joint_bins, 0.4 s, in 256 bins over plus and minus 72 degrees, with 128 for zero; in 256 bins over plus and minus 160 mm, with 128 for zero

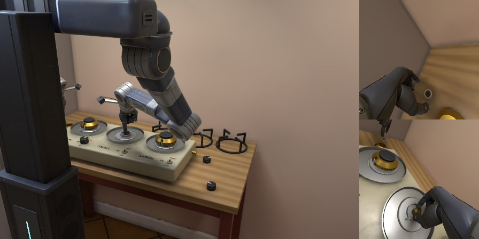R joints 9 38 -77 87 11 -68 46, 445 92 110, -1 0 -100, 89 46 -1, 3, tips 14 34 124, 16 60 125, 7 44 66, -10 41 58, -22 41 53. L joints 61 60 -87 46 34 -45 56, 561 566 67, 0 0 -100, -64 -77 0, 39, tips 15 -9 124, 15 -84 126, 6 -44 74, -10 -40 66, -22 -40 59. Torso joints 694. Base. Camera -564 -544 637, 87 32 -37, 36 -93 3

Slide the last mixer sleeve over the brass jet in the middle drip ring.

88 134 151 105 110 82 202 0 128 128 128 128 128 128 128 128 126 128 129 127 128 129 127 128 128 128 128 128 128 128 104 128 128 128 128 128 128 128 128 128 128 128 128 128 128 128 127 128 128 128
